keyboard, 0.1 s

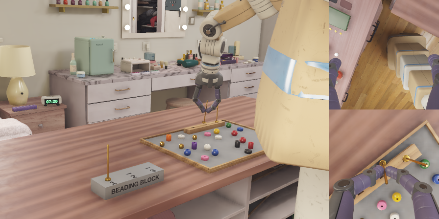R 156 335 1332, -1 96 27, 100 0 1, 0, tips 0 -8 146, 0 8 146. L -258 103 444, 0 100 0, 35 0 94, 126, tips 0 75 146, 0 -74 147. Base. Camera 410, 1 25 97, 100 -4 0

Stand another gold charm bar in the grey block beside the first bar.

R> r4
